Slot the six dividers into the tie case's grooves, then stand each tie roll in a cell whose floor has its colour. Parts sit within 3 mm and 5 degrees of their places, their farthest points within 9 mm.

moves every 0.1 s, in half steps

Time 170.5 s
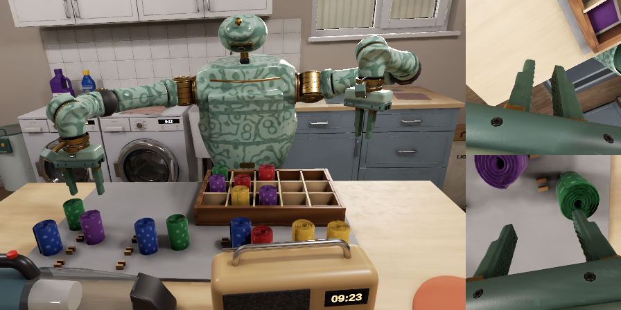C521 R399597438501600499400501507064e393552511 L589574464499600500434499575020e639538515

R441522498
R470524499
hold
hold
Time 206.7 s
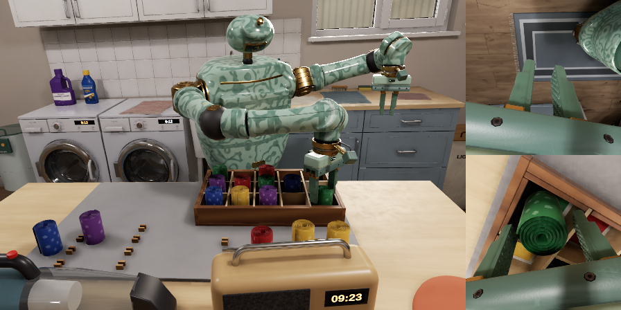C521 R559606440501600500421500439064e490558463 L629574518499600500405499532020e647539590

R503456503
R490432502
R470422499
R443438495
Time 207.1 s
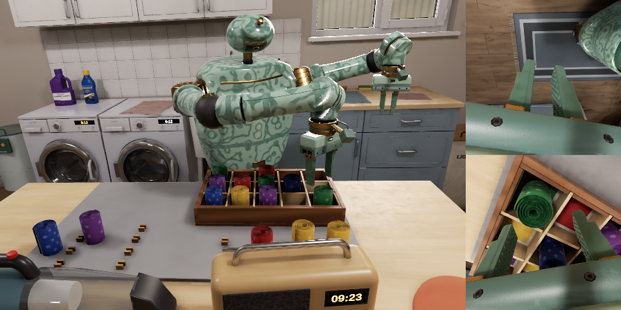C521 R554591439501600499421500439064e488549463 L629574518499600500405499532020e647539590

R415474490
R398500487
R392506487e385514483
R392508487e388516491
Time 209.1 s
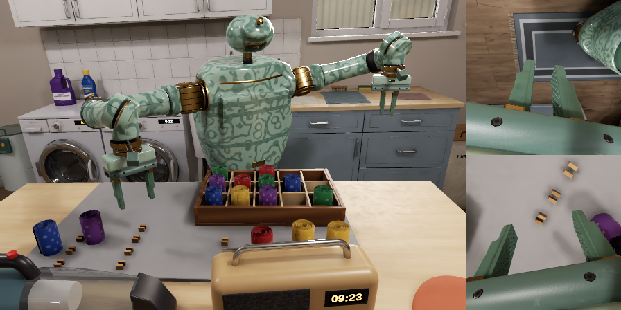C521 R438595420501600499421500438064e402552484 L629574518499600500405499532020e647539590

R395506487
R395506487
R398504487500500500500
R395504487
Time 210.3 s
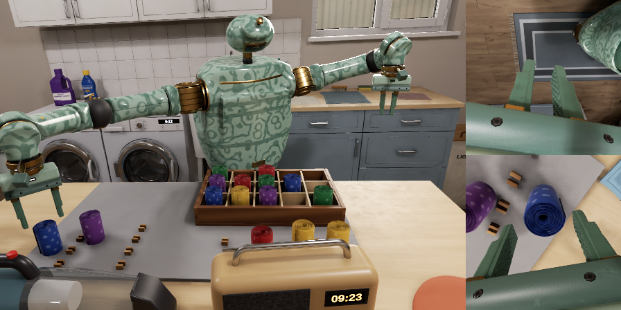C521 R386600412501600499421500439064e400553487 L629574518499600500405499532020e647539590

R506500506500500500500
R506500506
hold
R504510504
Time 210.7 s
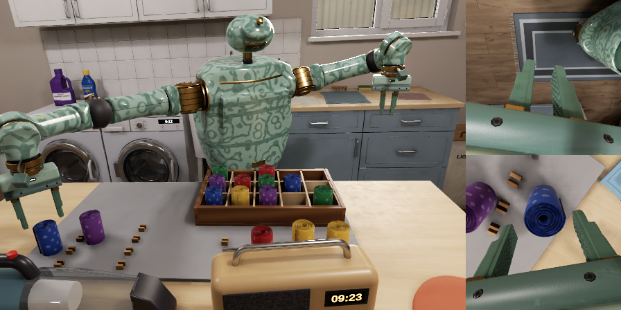C521 R386600412501600499421500438064e400552486 L629574518499600500405499532020e647539590

R504526504
R504536504
R504536504
R504528507
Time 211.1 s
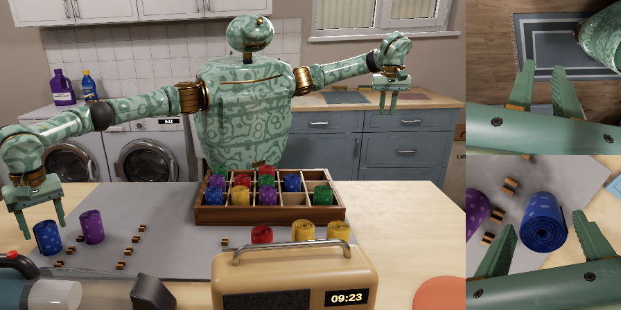C521 R386608411501600500421500439064e401554486 L629574518499600500405499532020e647539590

hold
hold
hold
R504500507
R504500507500500500480
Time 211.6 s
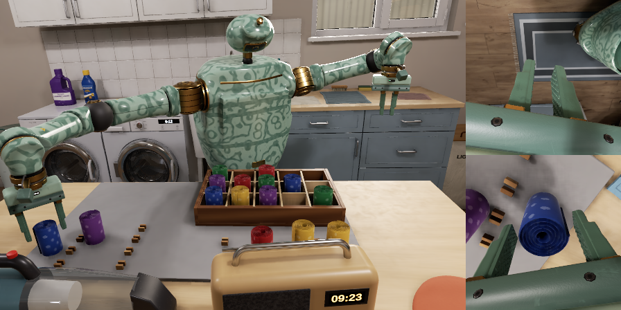C521 R386609411501600499421500439064e400555486 L629574518499600500405499532020e647539590

hold
hold
hold
R504484507499500501495
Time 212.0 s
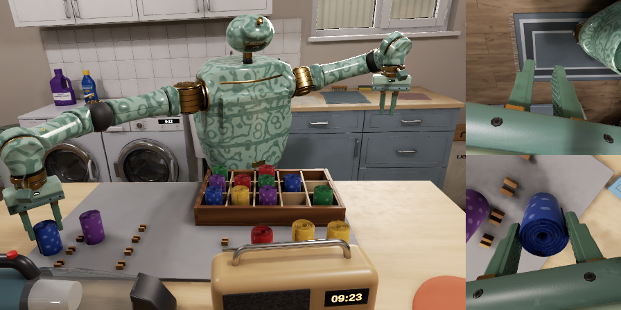C521 R386608411501600499421500439048e400555486 L629574518499600500405499532020e647539590

R504458507
R511432511500500500500
R523412517
R541414526
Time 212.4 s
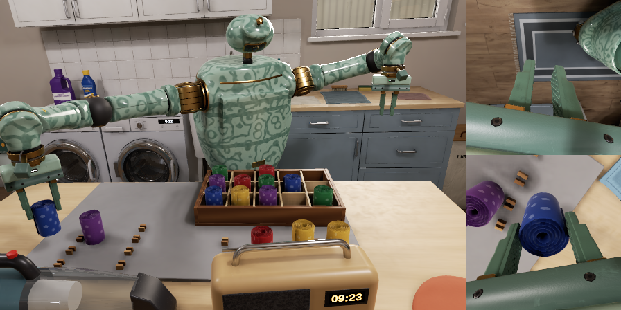C521 R389592412500600499421499438048e400551487 L629574518499600500405499532020e647539590

R564434540
R580460550
R590482554
R595494557
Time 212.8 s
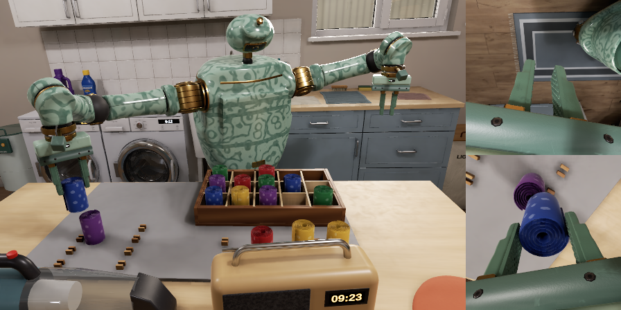C521 R406585422500600498421499438048e395552494 L629574518499600500405499532020e647539590

R597498558
R597498558501500499500
R597500558
R597500558
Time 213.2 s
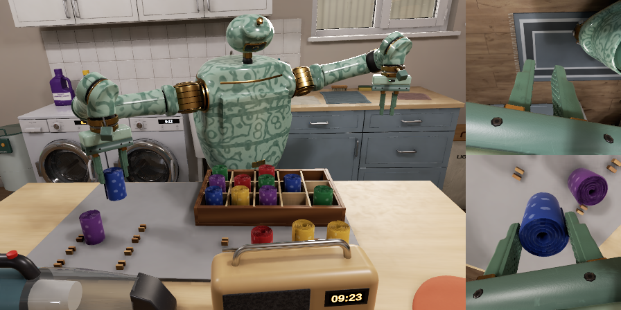C521 R427584434500600499421499438048e393553497 L629574518499600500405499532020e647539590

R597498558
R595498557
R595500557
R598500557
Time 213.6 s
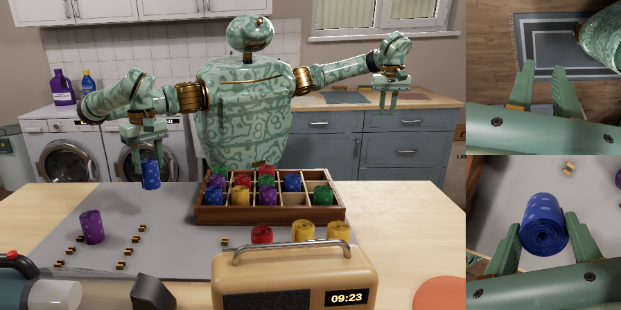C521 R447584446500600499421499438048e395552494 L629574518499600500405499532020e647539590

R598500557e524488464
R595500557e528484463
R597500558e535484456
R597500555e542486451
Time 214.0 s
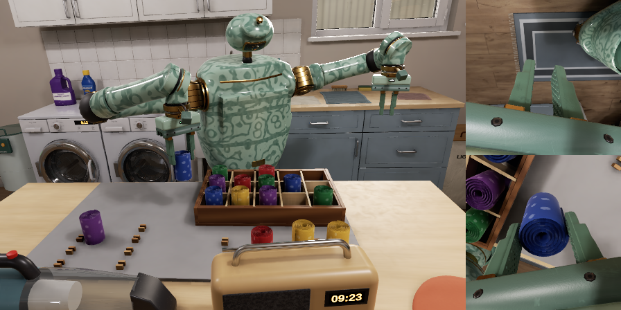C521 R467583457500600499421499438048e401548486 L629574518499600500405499532020e647538590

R598500557
R597498555
R597498558
R597500558
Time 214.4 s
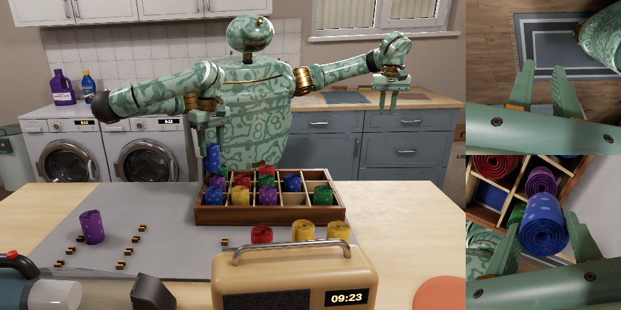C521 R487583469500600499421500438048e416545473 L629574518499600500405499532020e647539590

R598502557
R591514553500500500500
R577534544
R554546533
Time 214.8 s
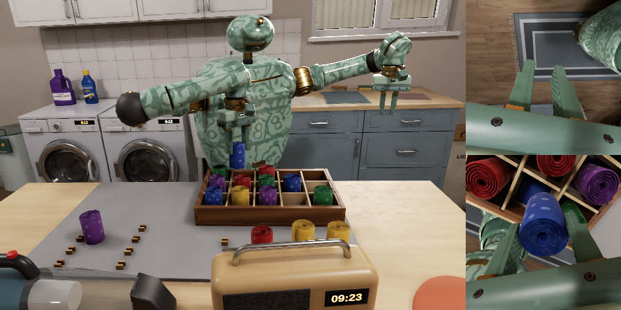C521 R504587478499600499421499438048e436545462 L629574518499600500405499532020e647539590

R530550521
R511538511
R504518507
hold
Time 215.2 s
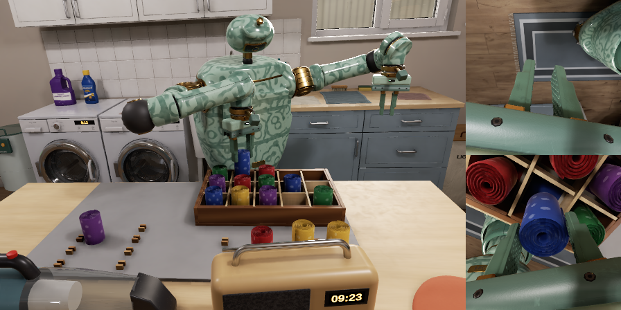C521 R507593480500600500421500438048e440550461 L629574518499600500405499532020e647539590

hold
R503502503
hold
hold
R503502503
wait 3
R501520504
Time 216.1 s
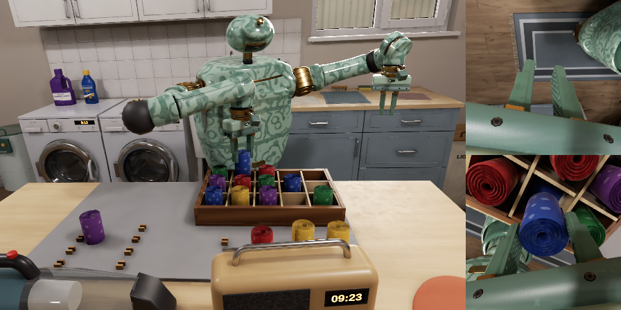C521 R507593480500600500421500438048e440550461 L629574518499600500405499532020e647539590

R501540504501500499500
R501550504
R503550503
R503540503
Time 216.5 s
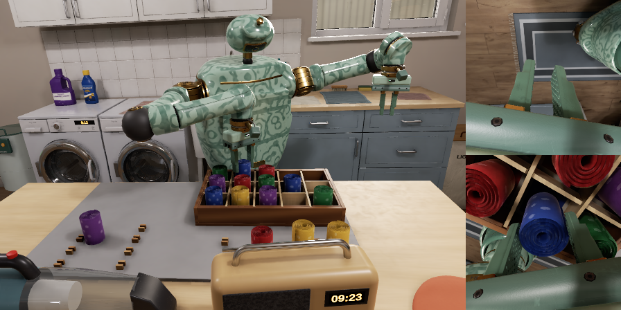C521 R507603480501600501421501439048e439556461 L629574518499600500405499532020e647539590

R501526504
R501512504
hold
hold
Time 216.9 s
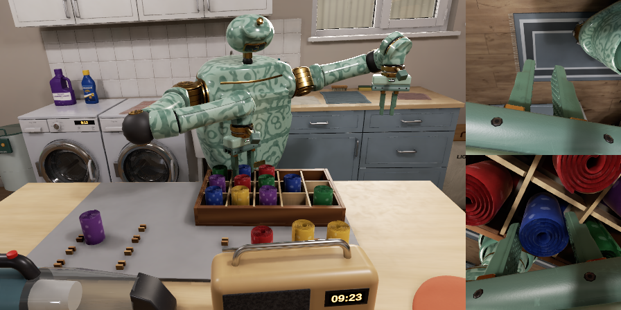C521 R507606480501600501421501439048e439558461 L629574518499600500405499532020e647539590

R503504503499498501516
hold
R501502504500500500500
R501500504
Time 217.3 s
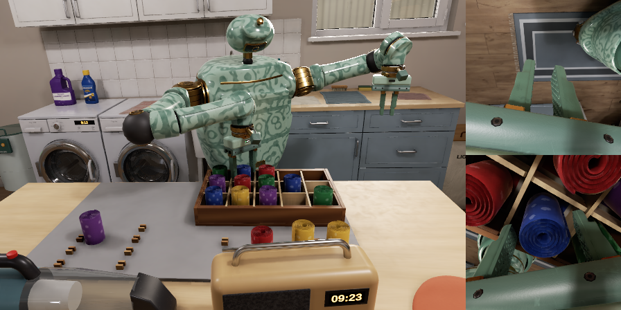C521 R507607480501600501421501438064e439558461 L629574518499600500405499532020e647539590

R501484504
R503458503
R496434499
R482422490
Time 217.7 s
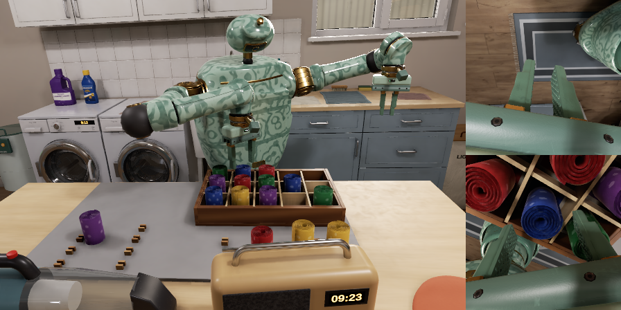C521 R506596479501600500421501438064e439553461 L629574518499600500405499532020e647539590

R457440478
R430478463
R413502454
R407510449
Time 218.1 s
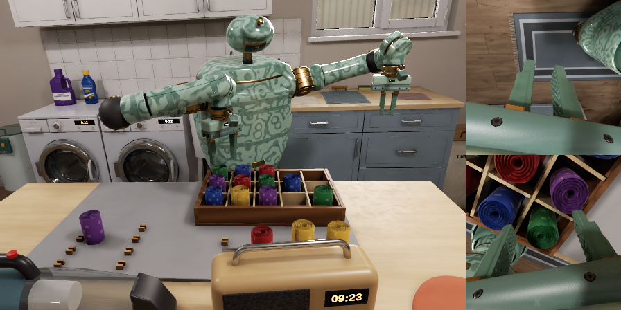C521 R490591470501600501422501438064e422549468 L629574518499600500405499532020e647539590

R407510449
R407510449
R409510450
R407510449
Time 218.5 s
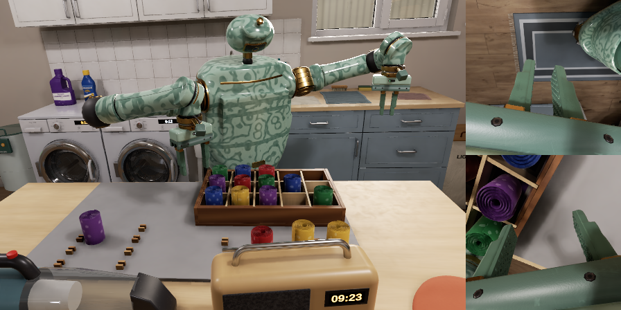C521 R470592458502600500422501438064e404551482 L629574518499600500405499532020e647539590

R407510449
R407510446
R409510447
R407512449
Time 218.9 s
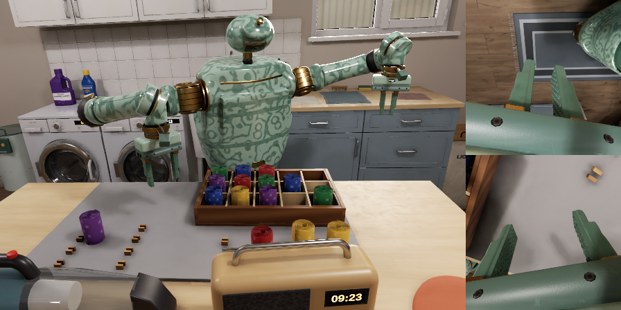C521 R449594445502600500422501438064e396553493 L629574518499600500405499532020e647539590

R406512447
R405510446499502501500
R409510447
R409510447499500501500
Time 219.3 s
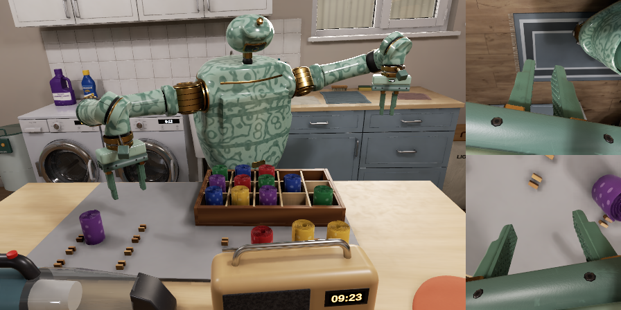C521 R429596433502600500421501439064e393554498 L629574518499600500405499532020e647539590

R407510446
R410510449
R426514458
R450524474
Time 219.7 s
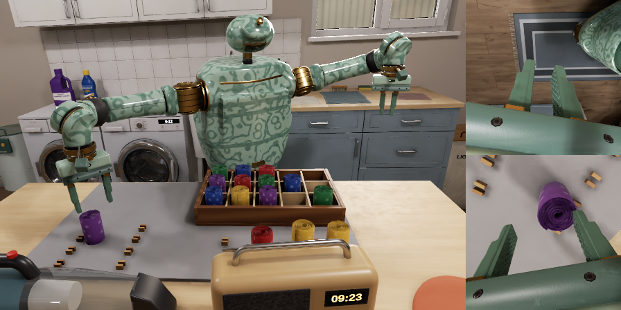C521 R411599423502600500421501439064e393554496 L629574518499600500405499532020e647539590

R476522488
R491512497
hold
hold
hold
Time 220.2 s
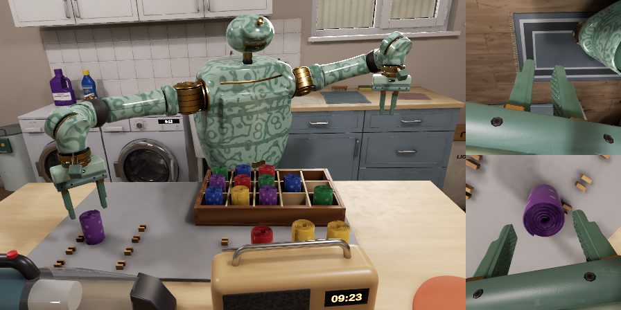C521 R409601421501600499421500439064e394554496 L629574518499600500405499532020e647539590

hold
hold
R501498504
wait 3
R501516504
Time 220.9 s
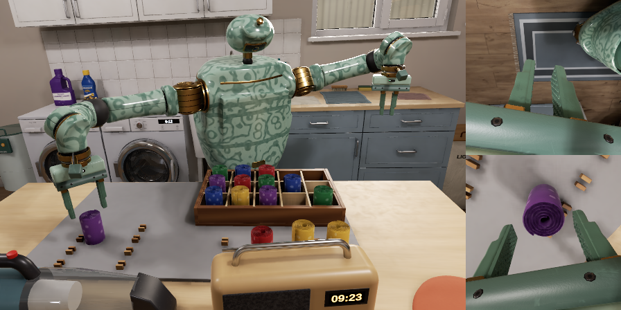C521 R409601421501600499421500438064e394554496 L629574518499600500405499532020e647539590

R501532501
R501536501
R501532501
R501518504
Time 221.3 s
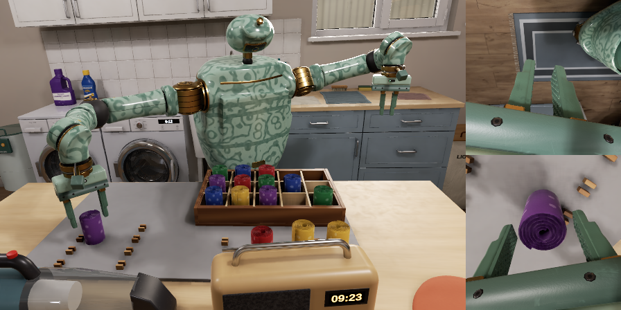C521 R409608421501600499421500439064e394555495 L629574518499600500405499532020e647539590

hold
R501500504
hold
R501500504499500501480
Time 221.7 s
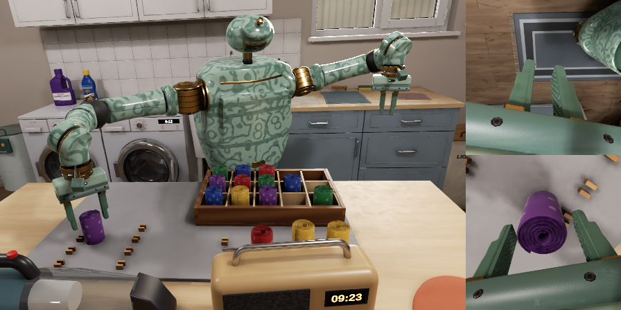C521 R409609421501600499421500439064e394555496 L629574518499600500405499532020e647539590

hold
hold
hold
R503494503
R504468504500500500494
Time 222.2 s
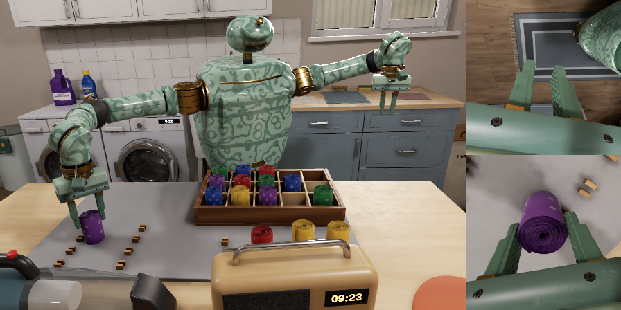C521 R409608421500600499421500439048e394555496 L629574518499600500405499532020e647539590

R509438506
R524418512
R545412519
R572430529
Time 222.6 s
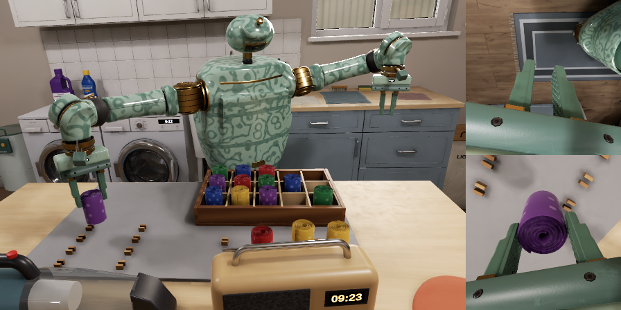C521 R414592423500600498421499438048e394553495 L629574518499600500405499532020e647539590

R594456536
R604480540
R608492541
R611496544
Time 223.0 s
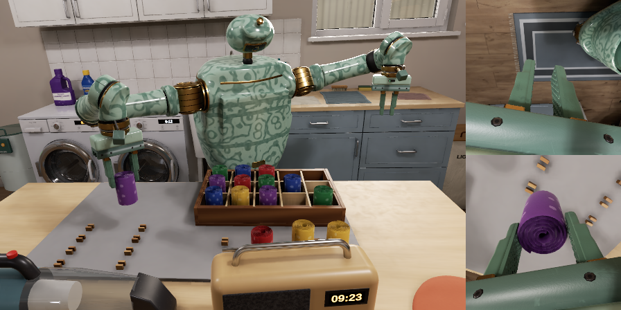C521 R434586430500600499421499438048e397552491 L629574518499600500405499532020e647539590

R612496543
R612498543
R609498543e536494457
R609498543
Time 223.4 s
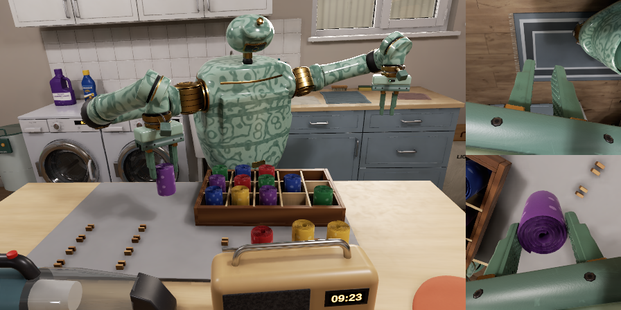C521 R458585439500600499421499438048e403552483 L629574518499600500405499532020e647539590

R611496541
R611498541
R608498541
R609496543
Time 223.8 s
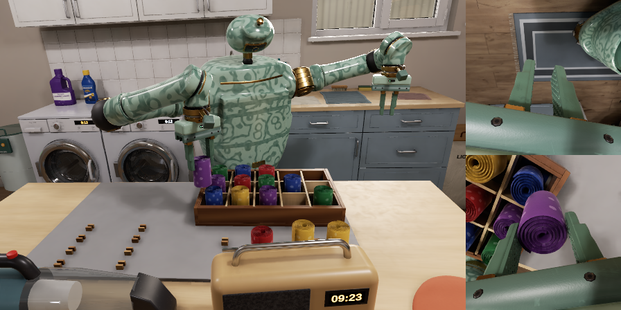C521 R481584447500600499421500438048e417551471 L629574518499600500405499532020e647539590

R609496543
R611498541
R611498541
R608498541
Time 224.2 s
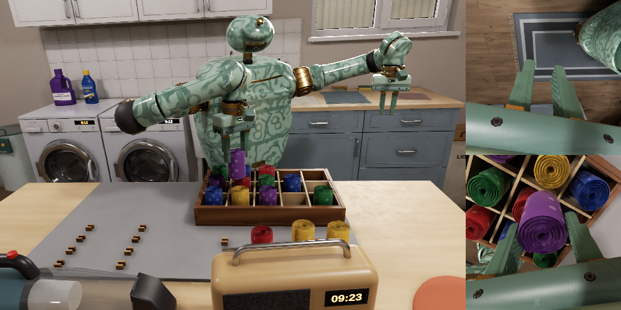C521 R505583456500600500421500438048e437551461 L629574518499600500405499532020e647539590

R609498543
R609496540e590490488
R609496540
R608498541
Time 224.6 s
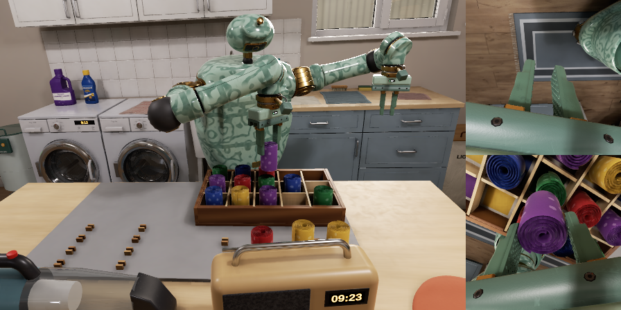C521 R528582464500600500421500438048e461548458 L629574518499600500405499532020e647539590

R611498541
R608498538
R605504538
R591526533
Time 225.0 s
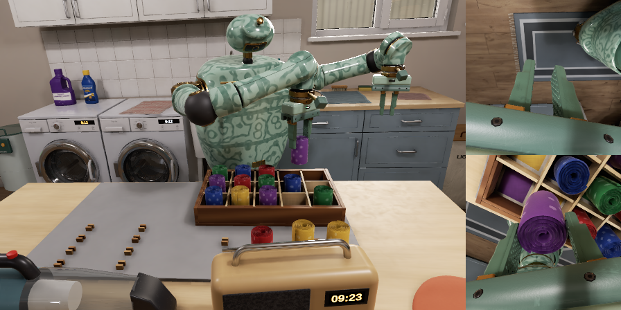C521 R551581473500600500421500438048e484546462 L629574518499600500405499532020e647539590

R571548525
R544556515
R518550507e496542496
R506532503
